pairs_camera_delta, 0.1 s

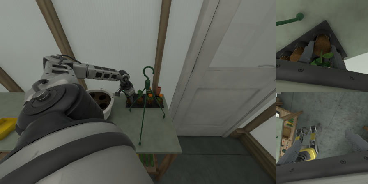R 434 110 -127, 0 79 62, 57 51 -65, 110. L -61 54 692, 13 70 70, -68 -45 58, 39. Base. Head 55 38. Camera 1325, 0 -79 -62

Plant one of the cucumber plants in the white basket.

R: position x=+0 y=+0 z=+0 | L: position x=+0 y=-17 z=-13 rotation rx=+0.0 ry=+0.0 rz=+0.0 grip=-3
